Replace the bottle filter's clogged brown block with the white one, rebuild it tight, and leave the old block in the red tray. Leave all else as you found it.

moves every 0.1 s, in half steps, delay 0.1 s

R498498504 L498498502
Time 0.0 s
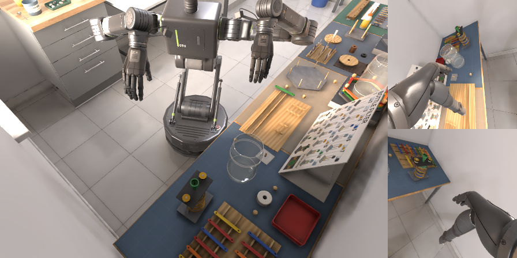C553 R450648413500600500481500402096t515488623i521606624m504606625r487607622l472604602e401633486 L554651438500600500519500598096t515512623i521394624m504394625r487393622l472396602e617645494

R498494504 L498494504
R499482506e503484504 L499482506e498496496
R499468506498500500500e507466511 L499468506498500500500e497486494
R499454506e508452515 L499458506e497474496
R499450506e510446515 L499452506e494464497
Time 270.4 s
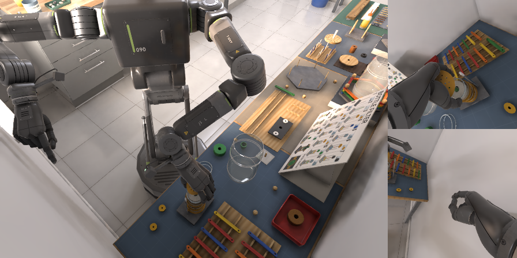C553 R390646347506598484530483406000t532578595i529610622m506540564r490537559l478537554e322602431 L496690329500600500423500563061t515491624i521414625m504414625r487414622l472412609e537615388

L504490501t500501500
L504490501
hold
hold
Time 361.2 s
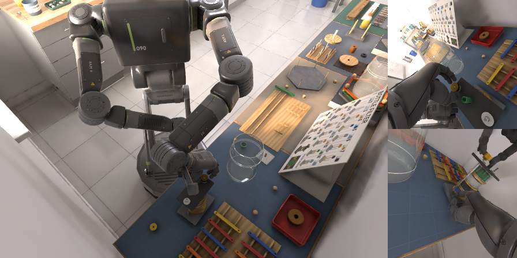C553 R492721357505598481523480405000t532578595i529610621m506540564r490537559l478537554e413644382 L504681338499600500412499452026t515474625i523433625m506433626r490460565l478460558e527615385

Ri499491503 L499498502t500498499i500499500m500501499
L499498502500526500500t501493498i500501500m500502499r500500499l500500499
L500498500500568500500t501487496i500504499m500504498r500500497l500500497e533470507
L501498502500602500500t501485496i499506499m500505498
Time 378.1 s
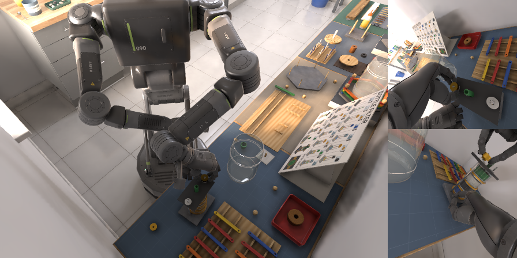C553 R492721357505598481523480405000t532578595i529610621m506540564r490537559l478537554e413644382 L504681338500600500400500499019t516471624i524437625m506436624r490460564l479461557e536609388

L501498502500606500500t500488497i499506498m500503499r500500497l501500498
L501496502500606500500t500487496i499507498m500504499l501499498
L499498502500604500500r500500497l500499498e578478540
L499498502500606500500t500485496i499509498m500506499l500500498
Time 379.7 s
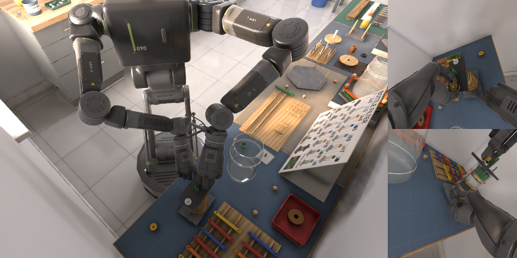C553 R492721357505598481523480405000t532578595i529610621m506540564r490537559l478537554e413644382 L504681338499600499524501597019t515471624i524436625m506436625r490458556l478458551e567599406

Ri499491502 L499498502502438499500t500501500i500498500m500498500
L498500501500408500500t500502500i500498500m500498500e457516461
L498498501498398499500t500503500i500498500m500497500
L496496501498396499500i500498500m500498500e431508450
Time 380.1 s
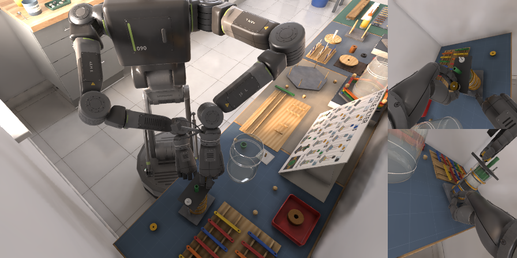C553 R492721357505598481523480405000t532578595i529609621m506540564r490537559l478537554e413643382 L505682338499600500481500598023t515472624i524433626m506434625r491459557l478458551e560601400

Ri499491503 L496498501500394500500i500499500m500499500
L498496501501396498500t500501500i500499500m500499500r499500503l500500502
L498496501501396498500t500501500i500499500r499501504l501502505e426524461
L498498501500394500500l500501503
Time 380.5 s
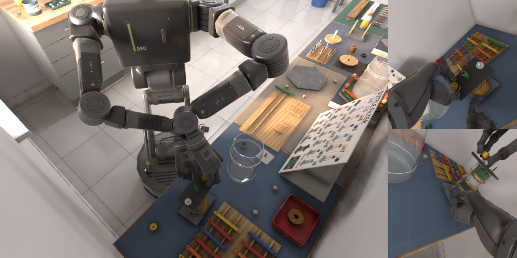C553 R492721357505598481523480405000t532578595i529610621m506540564r490537559l478537554e413644382 L505681338499600499420500560027t515474624i524432626m506432625r490459558l478458552e546605391

L498498499500396500500t500501500r500501505l501502505e431526473
L498498501502396501500r500500504l500501504
L498498501500398500500
Ri498491503 L497500503500416500500r500500502
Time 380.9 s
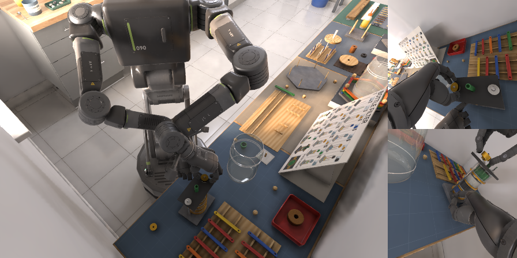C553 R492721357505598481523480405000t532578595i529609621m506540564r490537559l478537554e413643382 L504681338499600500400499492028t515475624i524431626m506432625r490460564l479461558e532612387

L499498502501456498500l500500501
Lr500500501
hold
Ri498491504
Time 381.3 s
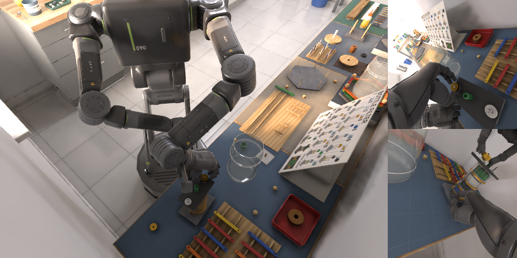C553 R492721357505598481523480405000t532578595i529610621m506540564r490537559l478537554e413643382 L504681338500600500407500464029t515475624i524431626m506432625r490460566l478461559e529614386

Lt500498501i500504500m500502501
Lt500496501i500506500m500504501
Ri499492503 Lt500495500m500504500
Ri499493503 L500498500500502500500t500497499i500502499m500501499
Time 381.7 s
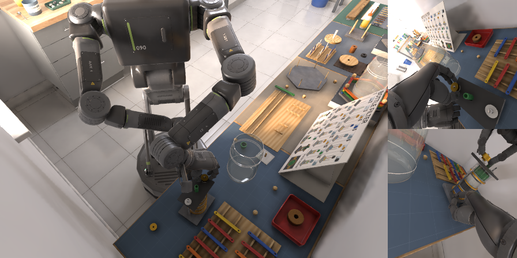C553 R492721357505598481523480405000t532578595i528610622m506540564r490537559l478537554e413643382 L504681338500600500406500465022t515473625i524436626m506435626r490460566l478461559e529614386

L500498500500510500500t500492498i499503499m500503499r500500499l501500499
Ri499492503 L500500500500542500500t501486496i499506498m500505498r500500497l501500497e525482507
Ri499492502 L499500502500576500500t501490498i499504499m500503499
Ri499491502 L501498502500598500500t500491498m500502499r500500497
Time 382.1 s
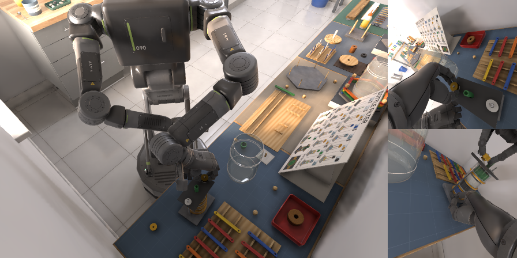C553 R492721357505598480523480405000t532578595i529610622m506540564r490537559l478537554e413644382 L504681338500600500400500491019t516470624i524436625m506437624r490460563l479461557e533611387

Ri499492502 L501498502500602500500t500490497i499505498m500503499r500500497l501500498e565464522
Ri499493502 L501498502500604500500t500488496i499506498l501500498
Ri499491502 L501498502500604500500t500486496i499507498m500504498r500500497l500500498
Ri499491502 L499498502500604500500t500485495i499508498m500505498r500500497l500500498e576474539
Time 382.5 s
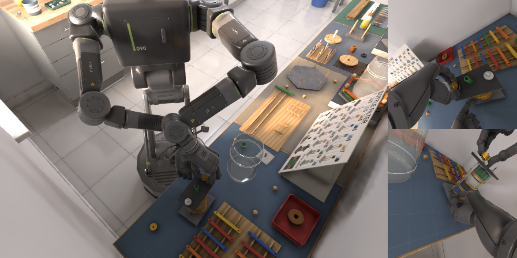C553 R492721357505598481523480405000t532578595i529610621m506540564r490537559l478537554e413644382 L504681338500600500419500558018t516470624i523436625m506437624r490460560l479461555e546605392

L499498502500604500500l500500498
L499498502500602500500t500484495i499509497m500506498r500499498l500499498e570480546
Ri498490503 L499498502500602500500t500485496r500499498
Ri498491503 L499498502499604502500e563488550
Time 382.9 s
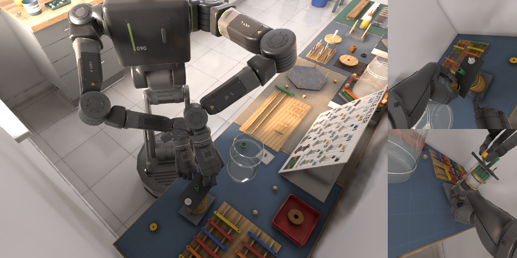C553 R492721357505598481523480405000t532578595i529610621m506540564r490537559l478537554e413644382 L504681338501600500477500597018t516469624i524436625m506437624r490460558l479460552e560601401

L498498501499598502500
L498498499499564502500r499499499l500499499
L498498499
hold
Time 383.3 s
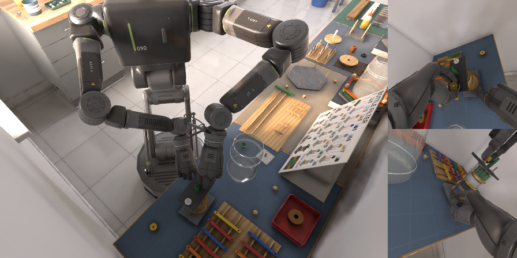C553 R493721357505598481523480405000t532578595i529610621m506540564r490537559l478537554e413644382 L504681338500600500524500597018t515469624i524436625m506436624r490459556l478459551e567600406

Ri499490504 Lt500491498i499507499m500504499r500498499l500499499
Ri499489504
Ri499490504 Lt500490497
hold
L498500501
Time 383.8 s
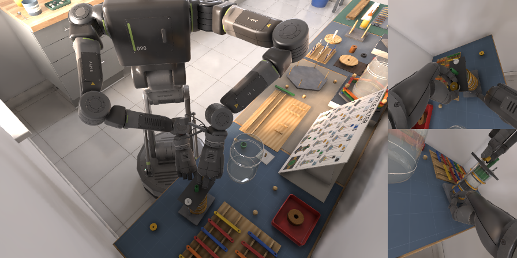C553 R492721357505598481523480405000t532578595i529609622m506540564r490537559l478537554e413644382 L504681338500600500523500597018t515470624i524437626m506436625r490457556l478458551e567600406

Lt501491497i499506498
Ri499491503
Lt501488497i499507498m500505498
Lt501490497i499506498
Ri498492502 Lm500504498
Lt500495499i499503499m500502499
Lt500500501i500500501m500500501
L498498501500478500500t500501500i500499500m500499500e490502491
L498500501501440498500t500501500i500498500m500498500
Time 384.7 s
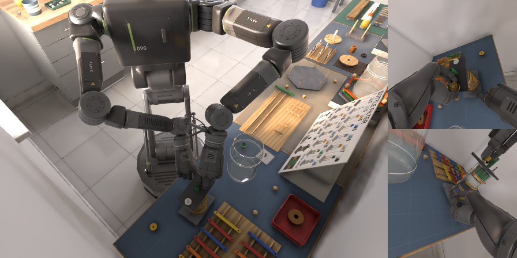C553 R492721357505598481523480405000t532578595i529610621m506540564r490537559l478537554e413644382 L504681338499600500518500598021t514471625i524436626m506436625r490457556l478458551e566600406

L498500501501410498500t500502499i500498499m500498499e455510461
L498498501500398500500t500503500i500497500m500497500
L498496499498398499500
L498498499501396498500i500497500r500502502l500501502e426518451
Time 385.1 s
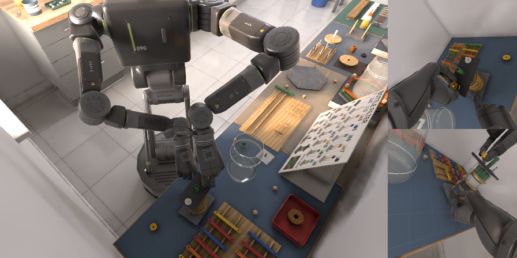C553 R492721357505598481523480405000t532578595i529610621m506540564r490537559l478537554e413644382 L504682338499600500455500589026t514474624i524433625m506432625r490457556l478458551e557603398

Ri499492503 L498498501501396498500r500501504l500501503
L498496501501398498500t501501500m500499500r500503505l501502506e426518461
L498500501500398500500r500501506l501501503
L498496499500396500500l501502504
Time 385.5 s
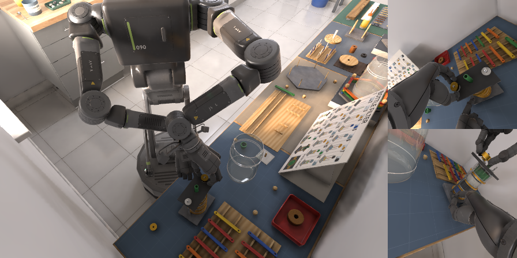C553 R492721357505598481523480405000t532578595i529610621m506540564r490537559l478537554e413644382 L504682338499600500407500538029t515475624i524431625m506431625r490460561l478460556e542607390

L498496501500398500500r500500504l501502503e432530475
Ri499491503 L498498501501398498500r500500502
L498498501501418498500r500500502l500500502
L499498502500456500500
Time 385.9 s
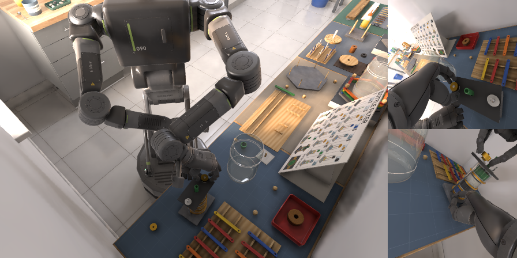C553 R492721357505598481523480405000t532578595i529610621m506540564r490537559l478537554e413644382 L504682338500600500404500472029t515475624i524431625m506431625r490460565l479462559e530613386

Lr500500501
Lr500500501
hold
hold
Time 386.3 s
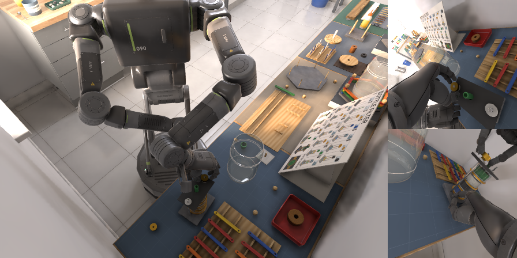C553 R492721357505598481523480405000t532578595i529610621m506540564r490537559l478537554e413644382 L504682338500600500406500466029t515475624i524431625m506431625r490460566l479461559e530614386

hold
L500496500
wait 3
Lt500496500i500504500m500504500
L500498500500502500500
